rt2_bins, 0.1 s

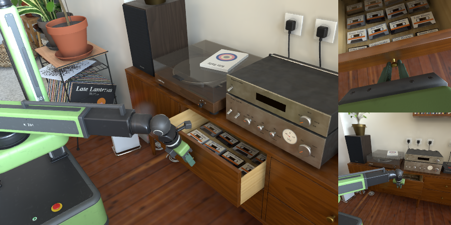R 552 546 76, -1 43 -90, 100 3 0, 21. Camera 1337 -6 920, -72 44 -53, 58 81 -10

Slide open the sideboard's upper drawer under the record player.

0 128 112 128 127 128 127 255
